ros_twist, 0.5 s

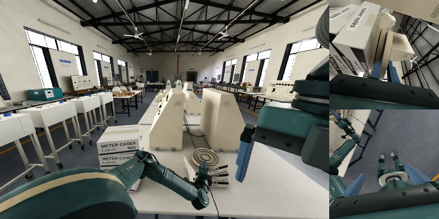R 287 28 543, 0 0 -100, 0 -100 0, 110. L 629 298 192, 92 39 2, -2 0 100, 17. Camera 93 68 698, 65 70 -29, 73 -68 0

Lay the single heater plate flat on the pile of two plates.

right_twist: {linear: {x: 0.000, y: 0.000, z: 0.000}, angular: {x: 0.00, y: 0.00, z: 0.00}}
right_gripper: {position: 0.110}
left_twist: {linear: {x: 0.001, y: -0.001, z: -0.003}, angular: {x: 0.00, y: 0.01, z: 0.00}}
left_gripper: {position: 0.030}
